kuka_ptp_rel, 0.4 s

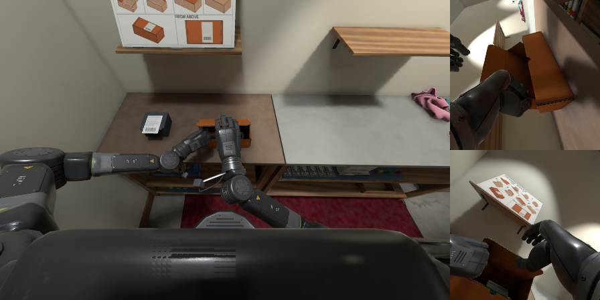R joints 7 14 -59 123 -69 -56 65, 401 17 990, 86 11 -50, 50 9 86, 42, tips 15 18 124, 21 75 125, 4 75 125, -13 76 122, -28 78 109. L joints 57 47 -104 106 -56 -39 56, 491 105 858, 92 2 -39, -11 97 -21, 0, tips 15 -34 124, 20 -47 124, 2 -47 125, -13 -49 122, -28 -50 109. Torso joints 333. Base. Head 0 58. Camera 65 1 1410, 52 0 -86, 0 -100 0

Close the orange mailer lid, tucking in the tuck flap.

R: PTP_REL {A1 3.21, A2 -3.23, A3 2.10, A4 -12.73, A5 -6.00, A6 3.47, A7 11.33}
R: GRIP(34.2)
R: SET_thumb({thumb_x -0.3, thumb_y 1.5, thumb_z 0.0})
R: SET_index({index_x 0.0, index_y -1.4, index_z 0.0})
R: SET_middle({middle_x 0.0, middle_y -2.6, middle_z 0.2})
R: SET_ring({ring_x 0.0, ring_y -4.6, ring_z 0.0})
R: SET_little({little_x 0.4, little_y -4.7, little_z 0.0})
L: PTP_REL {A1 -0.02, A2 0.03, A3 0.01, A4 0.00, A5 -0.06, A6 0.00, A7 0.05}
